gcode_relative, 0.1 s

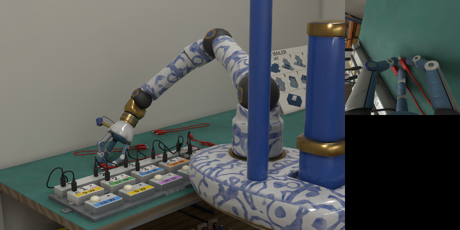R 561 164 17, -1 67 -74, 1 -74 -67, 21, tips 0 -19 146, 17 8 146, -17 8 146. Base. Camera -845 1162 599, 71 -66 -24, -68 -73 -2

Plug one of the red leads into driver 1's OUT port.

G91 G1 X-0.2 Y0.1 Z-1.2 A0.0 B0.0 C0.0 S14.1
M100 (thumb) 0.0 1.5 0.0
M100 (index) -1.0 -0.9 0.0
M100 (middle) 1.5 -1.0 0.0
